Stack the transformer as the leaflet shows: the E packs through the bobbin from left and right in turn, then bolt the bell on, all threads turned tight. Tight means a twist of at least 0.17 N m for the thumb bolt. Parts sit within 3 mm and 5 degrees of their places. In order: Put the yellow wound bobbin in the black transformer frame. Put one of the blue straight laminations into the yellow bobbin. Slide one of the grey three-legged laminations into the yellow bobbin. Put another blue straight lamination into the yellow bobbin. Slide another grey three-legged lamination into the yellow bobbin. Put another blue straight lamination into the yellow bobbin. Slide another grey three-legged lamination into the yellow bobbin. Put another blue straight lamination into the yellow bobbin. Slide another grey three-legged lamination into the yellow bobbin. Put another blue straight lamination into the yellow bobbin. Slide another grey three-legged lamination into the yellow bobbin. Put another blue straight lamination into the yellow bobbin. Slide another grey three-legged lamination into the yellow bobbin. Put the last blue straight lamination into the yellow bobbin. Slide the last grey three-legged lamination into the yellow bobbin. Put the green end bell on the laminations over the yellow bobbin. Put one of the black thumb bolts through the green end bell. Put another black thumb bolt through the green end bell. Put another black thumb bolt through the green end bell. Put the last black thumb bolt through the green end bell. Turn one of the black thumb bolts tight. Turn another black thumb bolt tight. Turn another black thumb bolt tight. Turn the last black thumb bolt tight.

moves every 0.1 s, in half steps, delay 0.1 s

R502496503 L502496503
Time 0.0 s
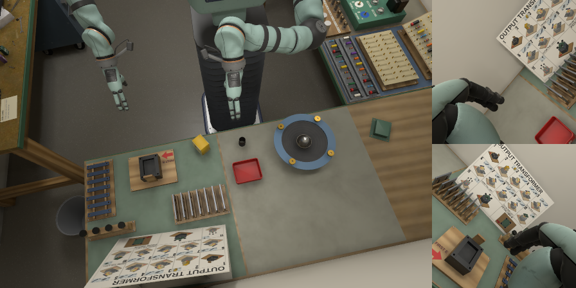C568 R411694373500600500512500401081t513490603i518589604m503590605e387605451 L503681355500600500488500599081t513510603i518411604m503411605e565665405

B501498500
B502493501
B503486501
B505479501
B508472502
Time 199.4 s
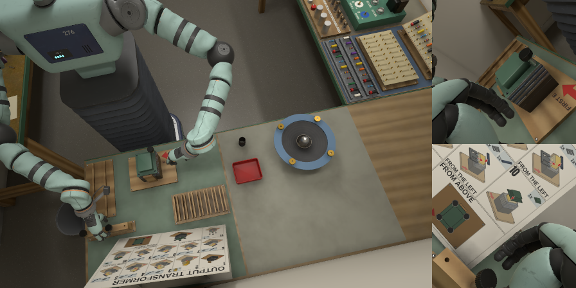C568 R387746269500600500520501402033t513517604i520562606m505562606e322679331 L454734327500600500598500520030t513482604i520440605m505439605e494678399

hold
R498502504
R498510504
R498516504
R498518504t500503500i500496500m500497500
R498512504t500505500i500493500m500495500
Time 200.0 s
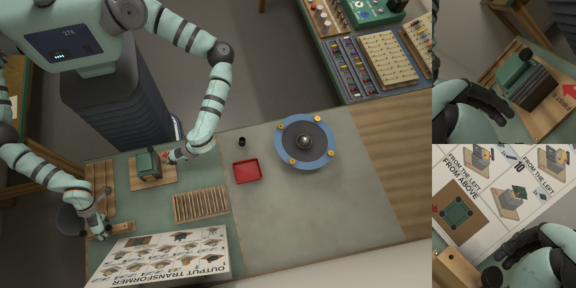C568 R387749269500600501520501402033t513517604i520562606m505562606e323680332 L454734327500600500598500520030t513482604i520440605m505439605e494678399

Rm500494500
Rt500504500i500493499m500494499
Rt500504500i500493499m500494499
Ri500494500m500497500
Rt500503499i499498499m500498499
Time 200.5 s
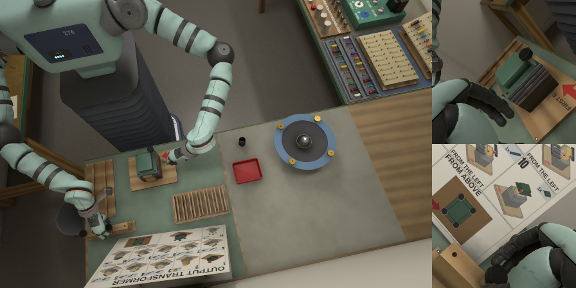C568 R387751269500600500520500402020t513522604i521554605m505556605e324681332 L455734327500600500598500520030t513482604i520440605m505439605e494678399

Rt501511497i498496498m500495498
Rt502518494i498492497m500492496
R497490502t502519494i499491497m500491496
R497480502i499490497m500490496e496486493
R497464502t501518494
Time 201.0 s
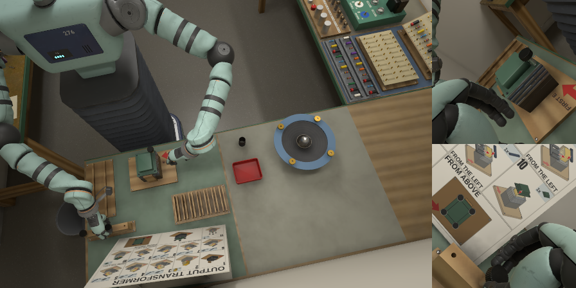C568 R387750269500600500520500402017t513524604i520552605m505555605e324681332 L455734327500600500598500520030t513482604i520440605m505439605e494678399

R498450504
R499440503
R503440508
R515452524
R529466541
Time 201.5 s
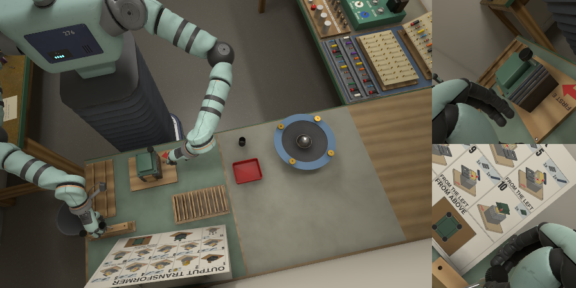C568 R388736271500600500520500402017t513524604i521552605m506555605e319674329 L454734327500600500598500520030t513482604i520440605m505439605e494678399

R543470560
R555468574e526488500
R558466579e534488502
R558468579500500500500e541492505
R559466578e548492508
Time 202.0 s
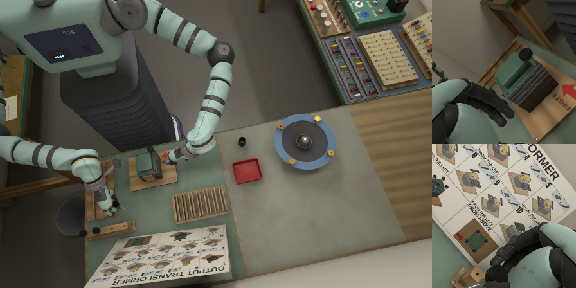C568 R402728289500600500520500402017t513524604i521552605m506555605e324672328 L455734327500600500598500520030t513482604i520440605m505439605e494678399

R557468578e550492511
R556468576e551490513
R553472573e555490515
R546478568
R537484562
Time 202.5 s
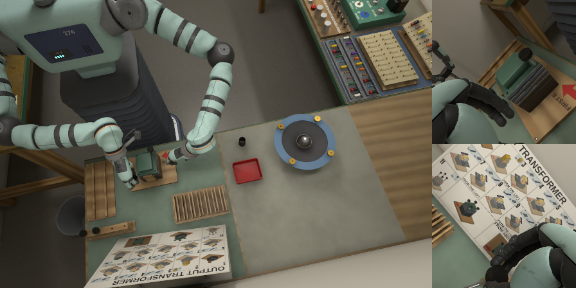C568 R419720309500600500520500402017t513524604i521552605m506555605e338669331 L455734327500600500598500520030t513482604i520440605m505439605e494678399

R529494553
R521502544
R513508532
R510514522
R504518514
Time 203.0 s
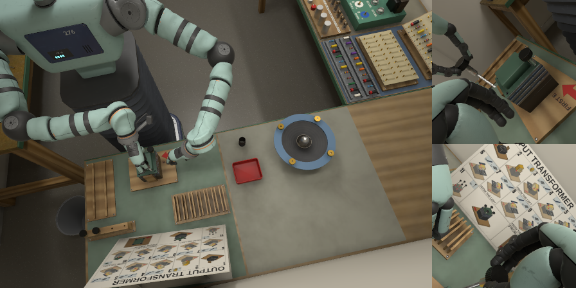C568 R426721321500600500520500402017t513524604i521552605m506555605e346670335 L455734327500600500598500520030t513482604i520440605m505439605e494678399

R499518506
R497514502
R497508502
R498502501
hold
